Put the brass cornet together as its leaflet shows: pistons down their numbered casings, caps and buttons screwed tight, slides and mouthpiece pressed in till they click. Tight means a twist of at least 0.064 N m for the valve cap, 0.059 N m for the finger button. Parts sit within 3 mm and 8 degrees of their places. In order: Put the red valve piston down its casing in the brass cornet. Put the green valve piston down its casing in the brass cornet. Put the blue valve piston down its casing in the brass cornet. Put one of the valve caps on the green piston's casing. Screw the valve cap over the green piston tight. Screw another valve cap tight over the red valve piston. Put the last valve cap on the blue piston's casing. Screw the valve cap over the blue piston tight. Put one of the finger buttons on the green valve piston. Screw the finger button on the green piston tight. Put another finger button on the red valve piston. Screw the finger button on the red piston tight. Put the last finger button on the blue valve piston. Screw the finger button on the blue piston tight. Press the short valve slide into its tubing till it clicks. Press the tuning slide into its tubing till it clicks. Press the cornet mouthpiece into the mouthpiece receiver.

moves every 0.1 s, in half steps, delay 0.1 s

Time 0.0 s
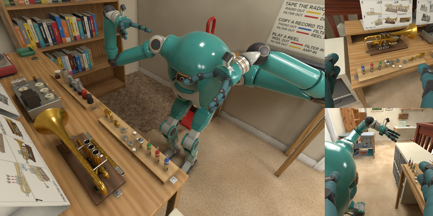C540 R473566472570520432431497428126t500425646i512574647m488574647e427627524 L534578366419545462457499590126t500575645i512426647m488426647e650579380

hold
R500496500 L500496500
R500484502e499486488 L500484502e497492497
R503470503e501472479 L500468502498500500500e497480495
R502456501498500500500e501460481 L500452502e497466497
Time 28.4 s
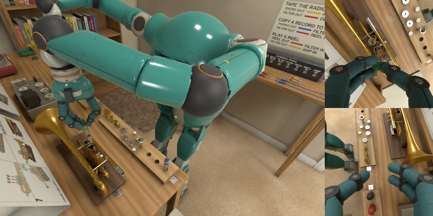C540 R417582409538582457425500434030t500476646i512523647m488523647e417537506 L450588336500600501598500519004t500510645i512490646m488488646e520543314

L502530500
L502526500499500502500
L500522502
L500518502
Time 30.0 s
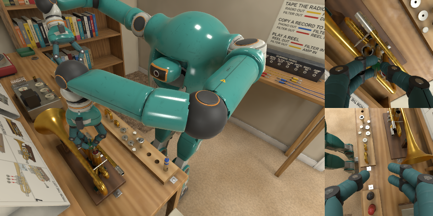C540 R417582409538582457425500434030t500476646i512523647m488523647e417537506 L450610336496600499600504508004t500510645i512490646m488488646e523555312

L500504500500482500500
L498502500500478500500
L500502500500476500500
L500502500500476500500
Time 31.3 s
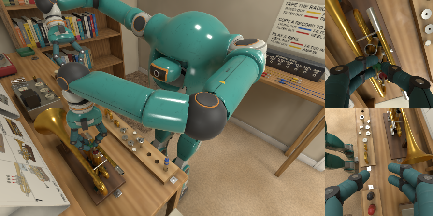C540 R417582409538582457425500434030t500476646i512523647m488523647e417537506 L450611336496600498594505534005t500512646i512491646m488488646e523556312

Lt500504500i500495500m500496500
Lt500507500i500492501m500494500
Lt500507499i500490501m500494500
Lt500504499i500490501m500498500
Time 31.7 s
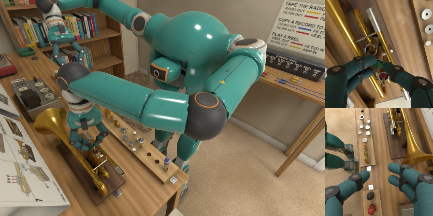C540 R417582409538582457425500434030t500476646i512523647m488523647e417537506 L450612336496600498594505534015t500517646i512487645m488483646e523556312

Lt500501500i500492501
Li500494501
hold
Li500497501
hold
Li500498502
Li500499502
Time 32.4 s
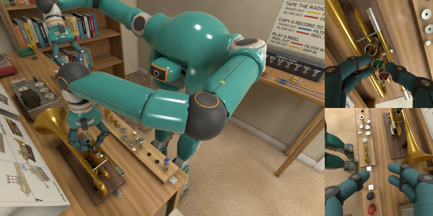C540 R417582409538582457425500434030t500476646i512523647m488523647e417537506 L450611336496600498594505534021t500519645i512479646m488482646e523556312

L500488498
L500468498i500499501
L514456499i500502500
L540458496500502498500i500503499
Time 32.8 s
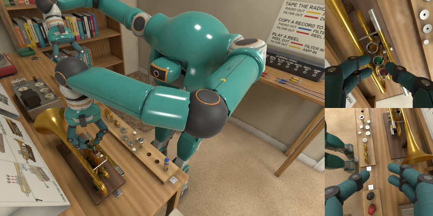C540 R417582409538582457425500434030t500476646i512523647m488523647e417537506 L450607336495600498594505534022t500519645i512478648m488482646e523554312

L568472491501506498500
L588488490501508498500i500502499
L600504489501508496500
L602506489501508496500
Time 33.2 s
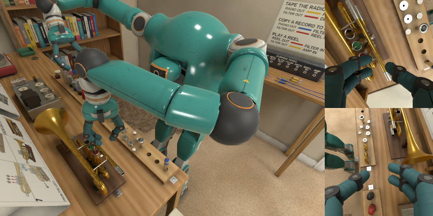C540 R417582409538582457425500434030t500476646i512523647m488523647e417537506 L466602335497600498595504530020t500519645i512481647m488482646e533551306

L600506489501510498500
L603506491501510498500
L601512493501508496500
L598522498501508496500
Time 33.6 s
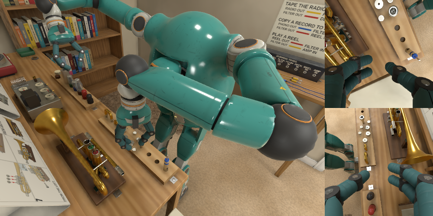C540 R417582409538582457425500434030t500476646i512523647m488523647e417537506 L488604333498600499597502523020t500519645i512481647m488482646e553552299

L592532506501506498500
L581540511
L566540514e556504500
L547536515
